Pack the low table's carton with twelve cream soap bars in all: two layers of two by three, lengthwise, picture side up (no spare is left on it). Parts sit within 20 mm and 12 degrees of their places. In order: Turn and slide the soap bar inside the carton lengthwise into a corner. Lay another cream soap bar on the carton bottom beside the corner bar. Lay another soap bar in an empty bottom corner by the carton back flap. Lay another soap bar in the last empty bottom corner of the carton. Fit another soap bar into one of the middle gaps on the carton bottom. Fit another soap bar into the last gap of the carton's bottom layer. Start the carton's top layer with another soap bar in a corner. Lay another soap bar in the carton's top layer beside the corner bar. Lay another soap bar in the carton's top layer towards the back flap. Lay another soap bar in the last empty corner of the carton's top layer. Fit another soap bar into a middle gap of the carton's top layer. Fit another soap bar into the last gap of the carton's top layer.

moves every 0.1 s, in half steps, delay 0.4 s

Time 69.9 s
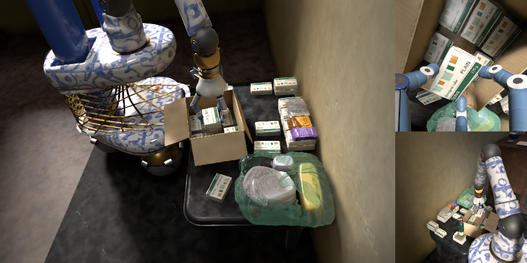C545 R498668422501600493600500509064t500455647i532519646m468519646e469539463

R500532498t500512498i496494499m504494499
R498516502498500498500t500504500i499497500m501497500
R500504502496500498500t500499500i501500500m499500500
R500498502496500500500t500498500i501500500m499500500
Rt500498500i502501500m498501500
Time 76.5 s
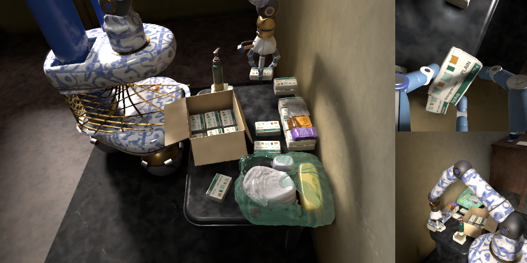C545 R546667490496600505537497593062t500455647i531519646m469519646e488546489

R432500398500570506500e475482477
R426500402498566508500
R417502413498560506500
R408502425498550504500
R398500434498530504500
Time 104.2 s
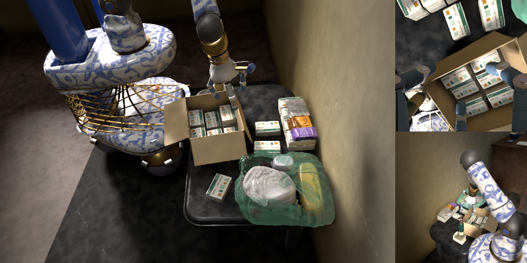C545 R518658434515599500428511431087t500448647i544526647m456526646e487543490

R529588490492450496500
R510574497496466496500
R502552498498480498500
R498526498498492498500
hold
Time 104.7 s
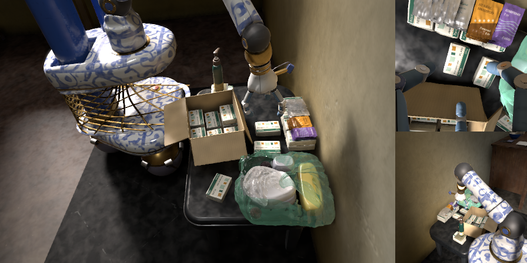C545 R540671426513599499482501402088t500448647i545526647m455526646e496562481

R500502500500500498500
hold
R500504500500500502500
R500518500500500508500
R500534502501502512500
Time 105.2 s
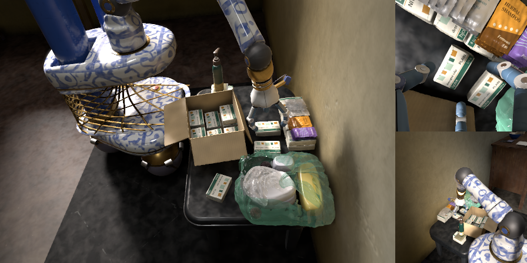C545 R541679426515599499495499400088t500448647i545526647m455526646e496565478

R500544502
R500544500
R500534500
R500526502t500503500i498499500m503498500
R500516500t500508500i493496500m507496500
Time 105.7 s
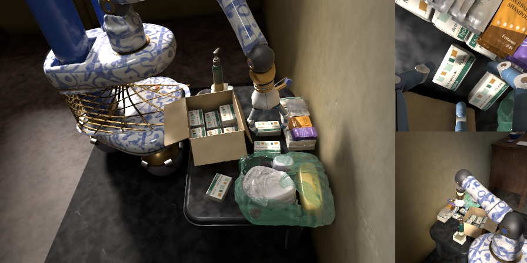C545 R541684426509600499495500400088t500448647i545526647m455526646e499572478

R500510500t500512500i490494500m510494500
Rt500512500i490494500m510494500
Rt500501500i498499500m502499500
Rt500504499i495496498m505496499
Rt500508498i490492497m510492498
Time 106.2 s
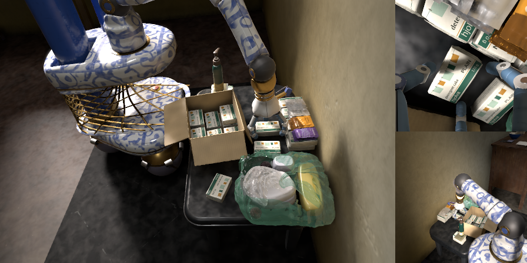C545 R541691426509600499495499400079t500453647i541524647m459524646e499576477

Rt500510498
Rt500515497i488491497m513490497
Rt500516497i490490497m510491497
hold
Rt500514497i493490498m508490497
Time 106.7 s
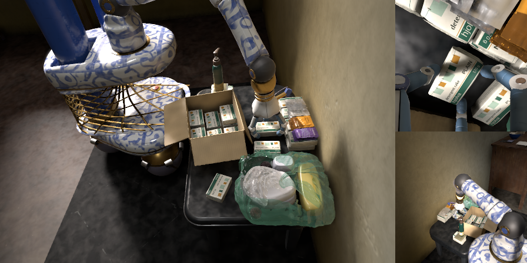C545 R541691426509600499495500400066t500456647i534521646m466521646e499576477

hold
R500498500i494489498m507489497
R500478500500500502500
R500450500498504502500
R500416500498526504500m506489498
R498392500498552506500
R478390499498570506500
R454404499496578504500i495489498m505489498
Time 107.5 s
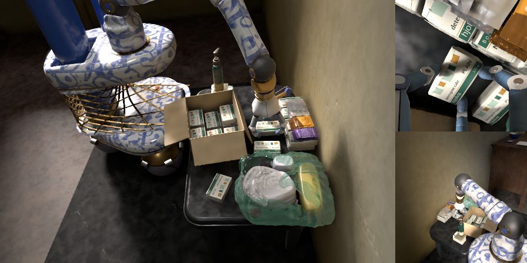C545 R541688426509600499494499400064t500456647i532520646m468520646e499572478

R426434496496580502500e487450551
R404462496498580502500
R389482494500582500500
R385492495500580496500i496489498m504488498
R388500496500572496500
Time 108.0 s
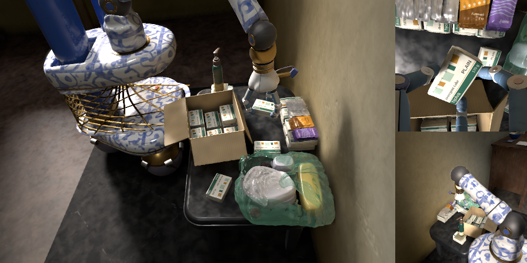C545 R534662426503600493444496417064t500456647i532520646m468520646e496557491

R395502494500562498500
R422502495502544498500
R448500497502526500500
R474502499500512500500
R492502500
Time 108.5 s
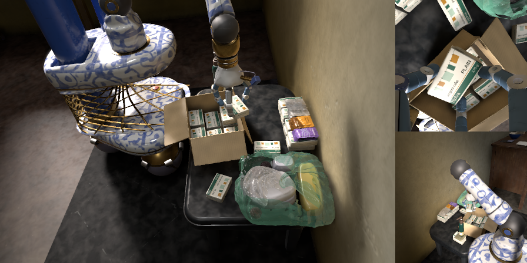C545 R505658425501600492403499474064t500455647i532519646m467519646e491547494

R498502500500500502500
hold
hold
R502524496e512516495
R504550492498502500500
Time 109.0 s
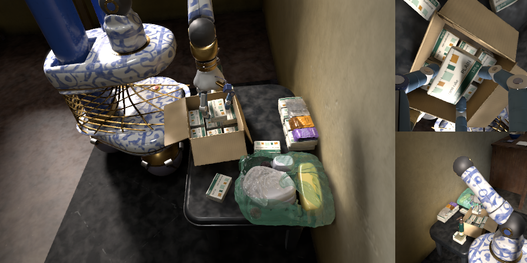C545 R496658424501600492400500491064t500455647i532519646m467519646e489546493

R505574490496502500500
R505582490
R504578492498500498500
R504566494
R504546498
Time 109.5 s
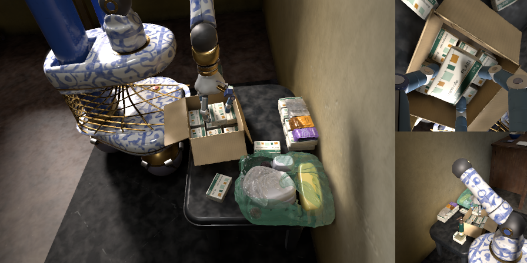C545 R496665423499600491400499492064t500455647i532519646m467519646e493552490

R502530500t500512498i497494499m504494498
R500514502t500504500i499497500m501497500
R500506500498500498500t500499500i501500500m499500500
Rt500499500i501500500m498500500
R500500500498500500500t500499500i502501500m498501500
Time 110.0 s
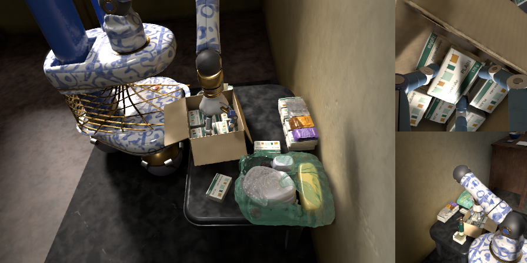C545 R497682421500600490400499492064t500455647i532519646m467519646e496561483

R500500502496500500500t500498500i503501500m497501500
R500500502496500498500t500496500i507503500m493503500
R500500500495498486500t500495499i508504500m493504500e481472479
R496498498492496472500t500503499i498498500m503498500
R492496500496496464500t500511500i496497500m504498500e446450433
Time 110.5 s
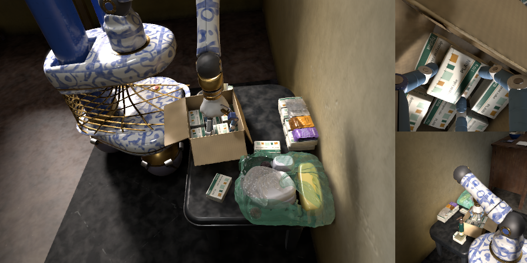C545 R497683421500599488400499492068t500452647i533520646m466520646e496561484

R492496502500494462500t500512500i496497500e461476446
R500496500500492462500t500501500m501500500
R508496498500494466500t500502499i493496499m507496499
R518498499502496474500t500506499i488493498m512492498
R524500499505496482500t500512498i484491496m516490496
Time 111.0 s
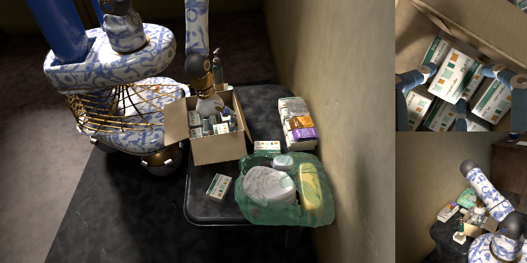C545 R497682422521597485402519490068t500455646i535520646m464521646e488553473

R524502501505498488500t500500501i503502501m497501501
R522504503506498494500t500499501
R518504501
R514502499502500498500
hold
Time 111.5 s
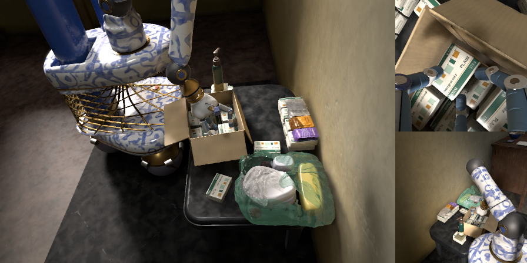C545 R501681421544589488410542486043t500465645i523514644m477514644e486555467

R502502500i501500500
hold
hold
R488484505500500504500
R477464509498494508500
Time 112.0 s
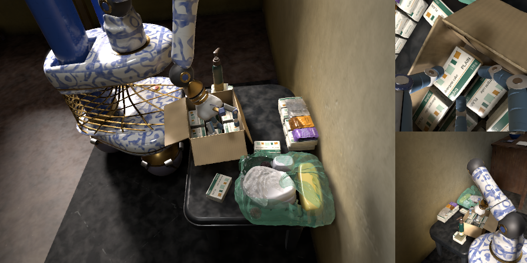C545 R505681422546588490412545487060t500462646i533519647m467519647e486555466

R475450509491472517500
R478450507483450525500t500497500i502501500m498501500
R484450503479438525500t500491500i507504500m493504500
R490454497479430525500t500486500i512507500m488507500
R497464482479428523500
R500476468481426523500e511504515
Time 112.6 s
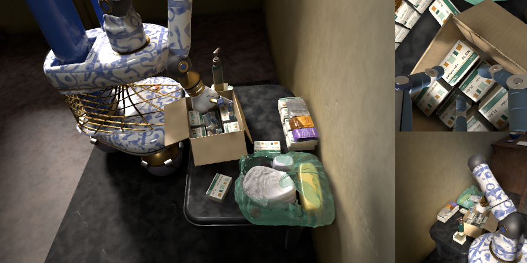C545 R500672424538592492412533467061t500462646i533519647m467519647e482546472

R502486460485426521500e516518503
R502492458487428521500
R501496456489426519500
R501498456491426519500
R501500456493426518500
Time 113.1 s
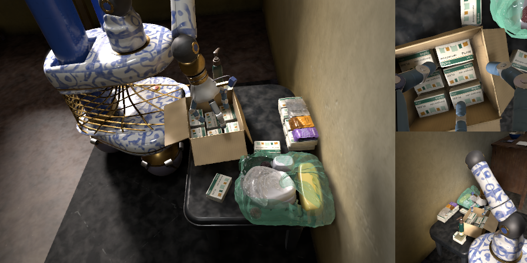C545 R498663418522597495448508415087t500448646i545526647m455526647e483543477

R502500458497426518500
R501500456499426516500
R499500454499424514500e502528468
R499502452498424508500e494522464
R499504450500424504500e485520457
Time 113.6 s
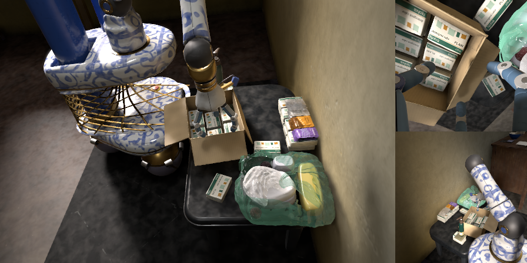C545 R498662406507600499515498401088t500448646i545526647m455526647e485550471

R499506446500424500500e479520451
R498510438500428498500
R499522416498452498500
R498542402498478500500
R499566416
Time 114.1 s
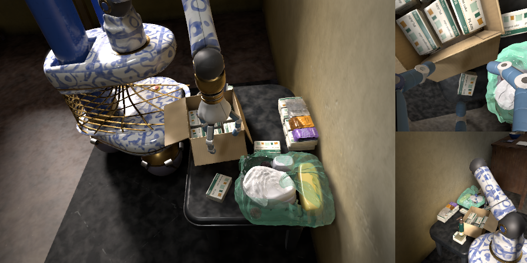C545 R498662393500600500576500435088t500448646i545526647m455526647e482556460

R499578444
R500568472
R499550490
R500526498500500498500
R502510500500500498500
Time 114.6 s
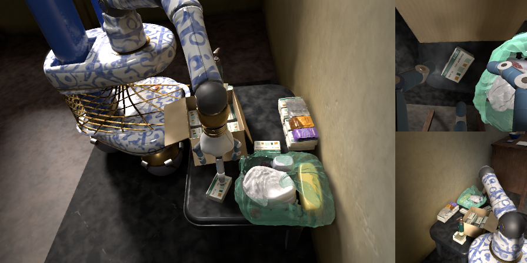C545 R498674373499600500589501455088t500448646i545526647m455526647e477577443

hold
hold
R500502500
R500506500
R498524500
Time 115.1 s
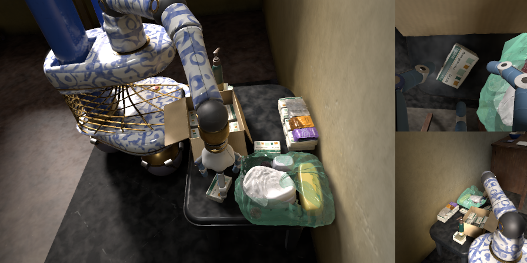C545 R498681371500600500589500454088t500448646i545526647m455526647e476582441

R498544498
R500546498
R500534500t500503500i498499500m502499500
R500520500t500509500i493496500m507496500
R498512500t500512500i490494500m510494500
Rt500512500i490494500m510494500
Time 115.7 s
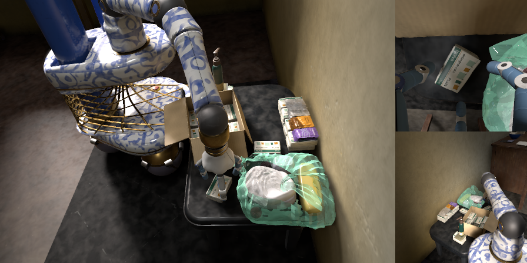C545 R497687371500600500589500454088t500448646i545526647m455526647e475587440

Rt500501500i497498500m503498500
Rt500505499i494496499m506496499
Rt500509498i489492497m512492497
Rt500511498i488492497m513492497
Rt500514497i486491496m514491496
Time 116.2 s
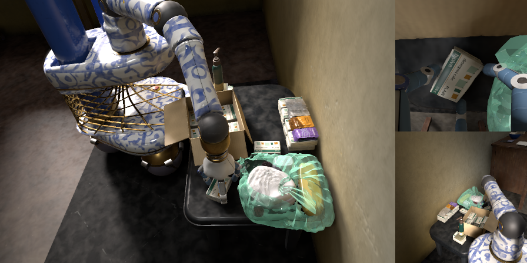C545 R497690371501600500589500454072t500457647i538523647m462523647e475589439

Rt500515497i489490497m509492497
Ri492491498m508491498
Ri494491498m506490498
hold
R500498500i495490498m506489498
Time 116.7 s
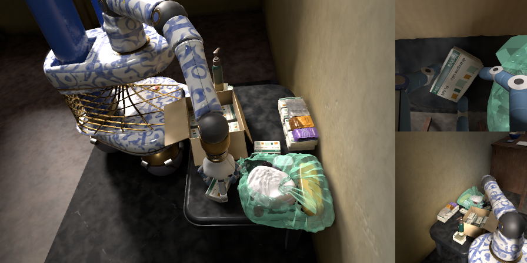C545 R497690371501600500589500454062t500457646i530521645m470521645e475589439

R500478500
R500450500498498500500
R500414500496488500500i495489498m505489498e509430520
R500390504494476500500e510410531
R500388534492468500500e515388551
R498404568492464502500i496490498m504488498
R496438602494462504500
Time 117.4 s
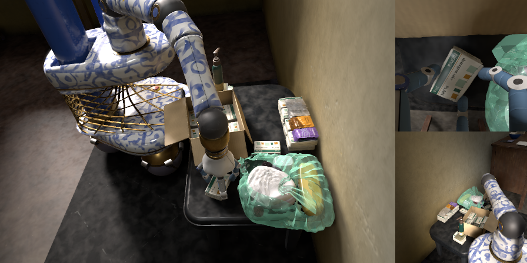C545 R497683371501600499590499456062t500457646i530521646m470521646e476580441

R495468622496462504500
R494488635498462504500i497489498
R494498635500466504500
R493502627502476504500
R494502613502486504500i498489498m503488498
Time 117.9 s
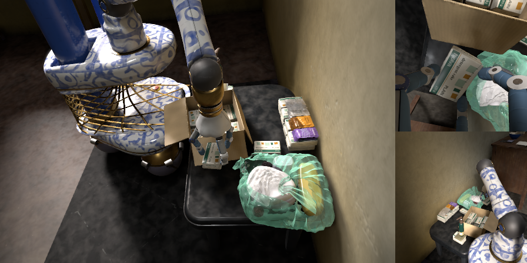C545 R497659387502600492599497485062t500456647i530520646m469520646e478550460

R495502584502494502500
R497502554e500484532
R499502526
hold
hold
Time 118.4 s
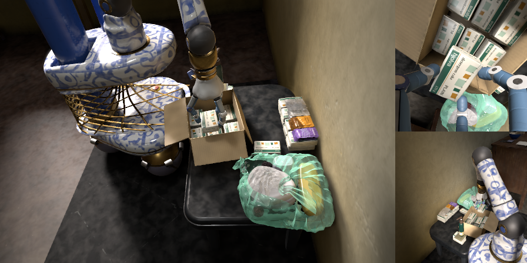C545 R495658419501600491600499508062t500456647i531519646m469520646e475535476

R506520498
R514540493496500500500
R518560491494498500500
R516566493494498500500
R510564495
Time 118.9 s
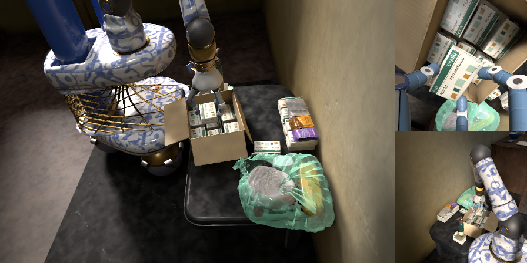C545 R495659424501600492600499508062t500455647i531519646m469520646e476536478

R504552498
R502538500
R500524500498500498500t500512498i499492499m502492499
R500512500t500504500i500497500m501497500
R500504500498500500500t500499500i501500500m499500500
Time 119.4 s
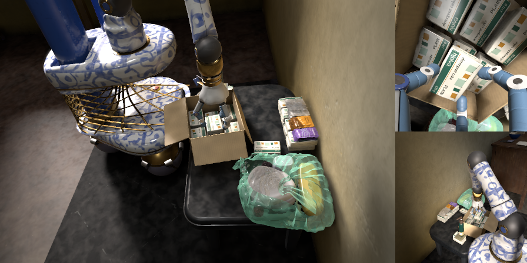C545 R498674422501599489600500508062t500455647i531519646m469519646e482546472

R500500502496500500500t500499500i501501500m499501500
Rt500499500i502501500m498501500
Rt500499500i503501500m497501500
R500500500498500500500i505502500m494502500
Rt500501499i506502500m494502500
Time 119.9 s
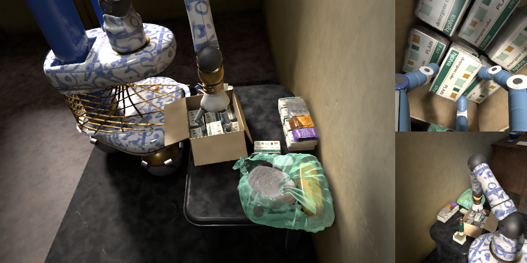C545 R499678422501599487600500509064t500453647i531520646m469520646e483548471

Rt500502499
Rt500502500i503501501
Rm498500500
R498498500
R494480506i501500500
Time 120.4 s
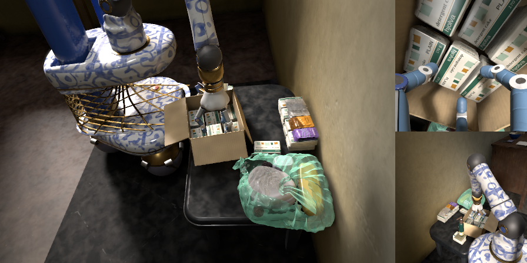C545 R499678422502599485600500509072t500453647i536522646m463522646e483547471

R493456510502496500500
R504432508506474504500
R524422501510452507500t500498500i503501500m497502501e475462521
R561446484512436507500t500493500i506504500m494504501e496496498
R594480471514426507500e518536473
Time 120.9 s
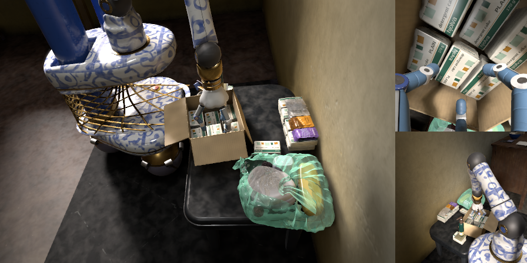C545 R498673423502599486600500510074t500454647i539523647m461522646e481543473

R608500466512422505500m496502500
R610504466510422503500i502501500
R610510466506422502500
R604522468502424500500
R573552478500432496500
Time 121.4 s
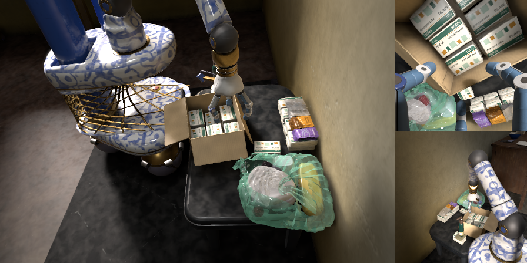C545 R515662419500600498578501563087t500448647i544526647m456526647e481545471

R537580490500442496500
R514574497500460498500
R504552500500476498500
R500528500
hold
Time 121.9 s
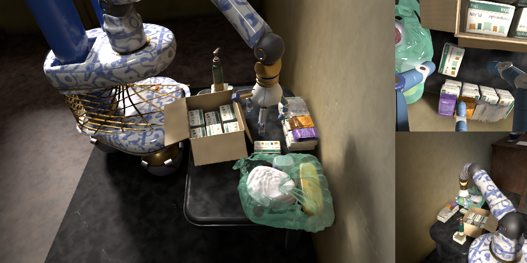C545 R537671412499600501523499597088t500448647i545526647m455526647e488566460

hold
hold
R500526500
R502548500
R502550500
R500536500
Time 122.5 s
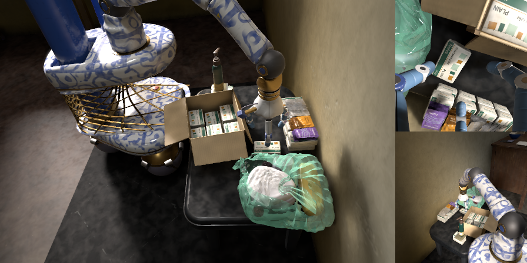C545 R537678412500600501513499599088t500448647i545526647m455526647e488571458

R500524500
R502514502
R501508510e507498510
R501504518
R503504522t500501500
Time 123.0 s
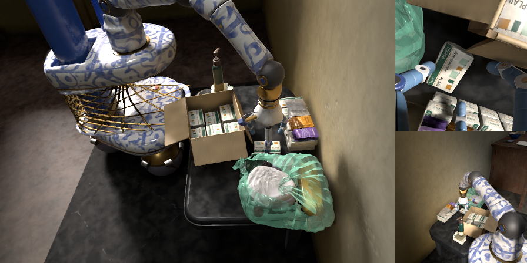C545 R538687412500600501513499599088t500448647i545526647m455526647e489578457

R503502522
R503498516
R500492504t500502500
R497490488
R497492480t500501500
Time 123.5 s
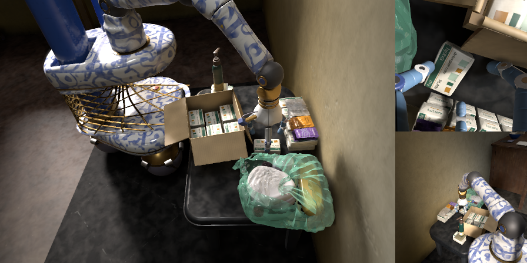C545 R538688416500600500513500599089t500447647i545526647m455526647e491576460

R497496484t500499500
Rt500499500
hold
hold
R502498502
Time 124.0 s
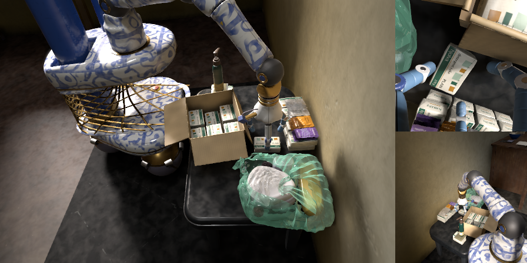C545 R538686414500600501513499599088t500448647i545526647m455526647e490576459

hold
R500510502
R500524502
R500526500
R500520500t500503500i498499500m502499500
R500512500t500508500i493496500m507496500
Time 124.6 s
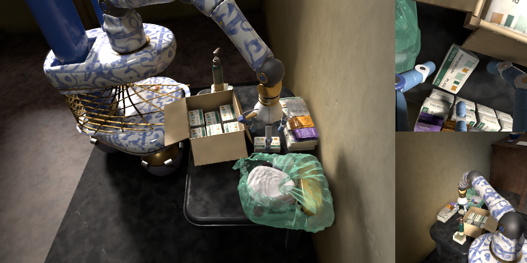C545 R538685414500600501513499599088t500448647i545526647m455526647e490576459

R500508500t500512500i490494500m510494500
Rt500512500i490494500m510494500
Rt500503499i497498499m503498499
Rt500505498i494495498m507495498
Rt500510498i489492497m512492497
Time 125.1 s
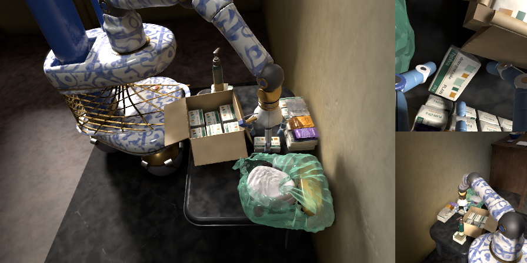C545 R538690415500600501513499599080t500452647i542524647m458524647e491579458

Rt500512498i488491497m512492497
Rt500515497i488491497m511491497
R500502500t500515497i492492498m509490497
Ri493491498m507490498
Rt500514498m507489498
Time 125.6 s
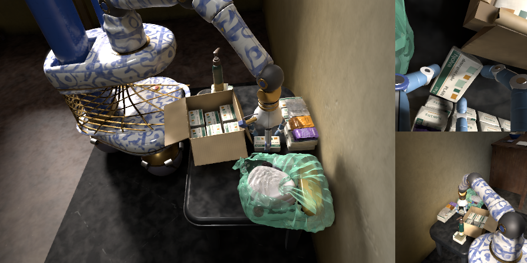C545 R538690415500600501513499599065t500456646i533521645m467522646e491579458

hold
Ri494489498m506489498
R506502504
R510500505
R508500506i495490498m505489497
R504498502
R502476500
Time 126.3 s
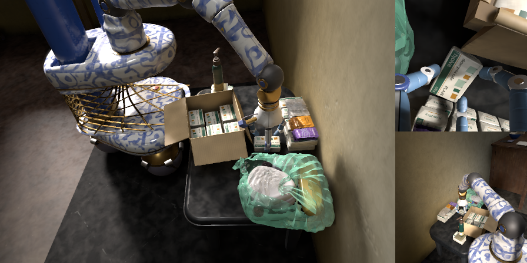C545 R539690415500600501513499599064t500456647i532520646m468520646e491579459

R500452500t500515497i496490498m504489498
R498448500
R500456500
R502474500i497489498m504489498
R500490500
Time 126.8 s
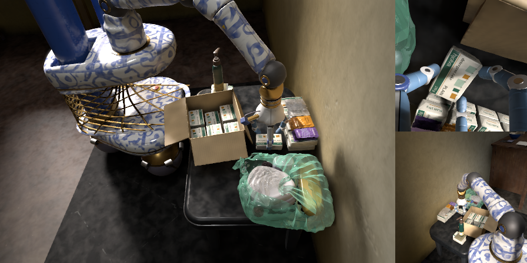C545 R540685415500600501513499599064t500455647i532520646m468519646e491576460

hold
hold
R500478500
R498450500500504500500
R492418504504524500500
R481402511506546502500e483430525
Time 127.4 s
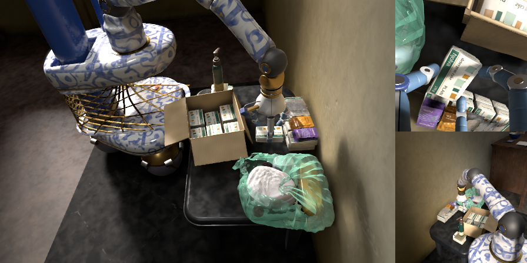C545 R540679415500600501513499599064t500455647i532519646m468519646e490571460

R451414527508564504500e478416537
R424438544508574504500
R407468553506578506500
R399490556506578508500
R395500558504578508500
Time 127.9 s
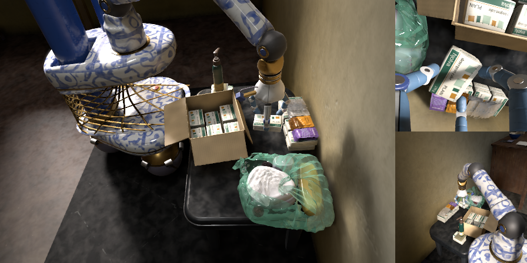C545 R537661417500600503535497594064t500455647i532519646m468519646e485555466

R395502560502578508500
R399506558500570508500
R411510551500558506500
R436518536500542506500
R463522520500526504500
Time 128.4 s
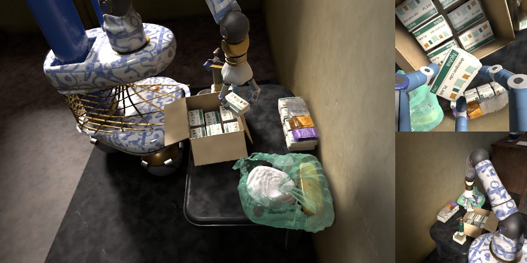C545 R511655432501600508588496548064t500455647i532519646m468519646e476536477

R484516509
hold
R500502500502500502500
hold
hold
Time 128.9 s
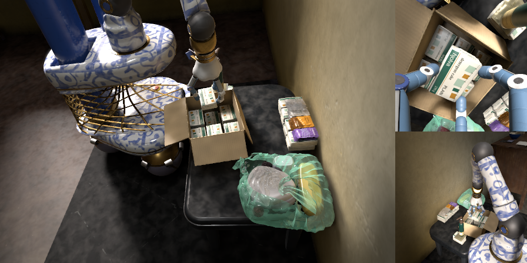C545 R494658442500600507600499509064t500455647i532519646m468519646e472531480

R504520504502500500500e514512497
R510540507504500500500e523526489
R513558509506500500500
R511566509506500500500
R508564508
